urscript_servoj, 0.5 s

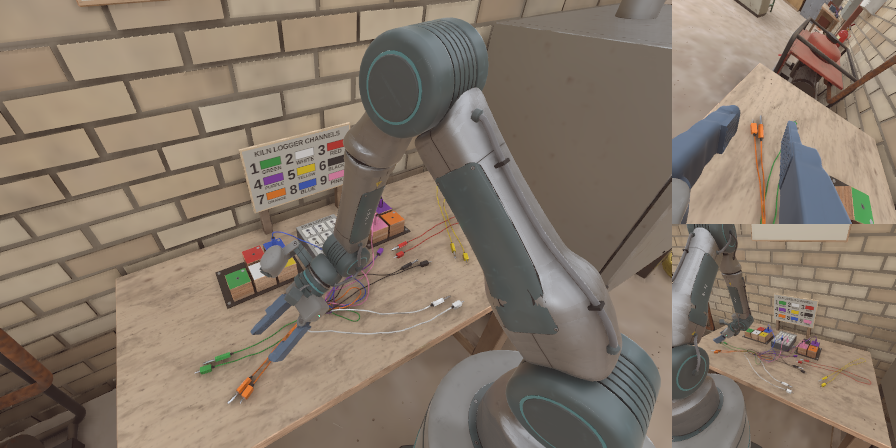R joints -10 37 130 97 53 -2, 450 276 161, 9 82 -56, 97 6 25, 54. Torso joints 283. Base. Camera 45 324 760, 66 -40 -64, -54 -84 -3
servoj([-0.1792, 0.6479, 2.2633, 1.7014, 0.9240, -0.0278])
rq_move(102)
set_torso([0.283])
set_base([0.000, 0.000, 0.0000])

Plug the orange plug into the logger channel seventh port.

servoj([-0.3309, 0.6884, 2.2754, 1.8620, 0.8842, 0.0665])
